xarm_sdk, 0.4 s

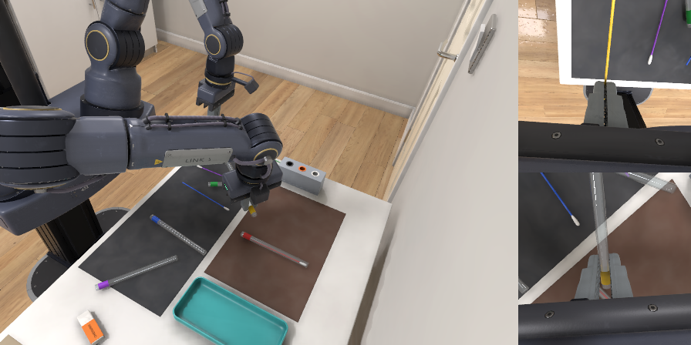R 535 56 63, -12 17 -98, 59 80 7, 11. L 326 229 85, -9 -13 -99, 4 -99 12, 1. Camera 753 -396 651, -29 65 -70, 88 46 6
right.set_servo_cartesian([534.7, 55.7, 63.0, 175.7, -11.4, 144.7])
right.set_gripper_position(83)
left.set_servo_cartesian([326.1, 228.7, 85.4, 172.8, 5.6, 1.4])
left.set_gripper_position(9)

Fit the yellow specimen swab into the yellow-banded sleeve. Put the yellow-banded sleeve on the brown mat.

right.set_servo_cartesian([520.9, 65.7, 81.8, 187.9, -20.8, 102.3])
right.set_gripper_position(0)
left.set_servo_cartesian([330.7, 197.1, 142.1, 162.0, 13.9, 3.0])
left.set_gripper_position(1)
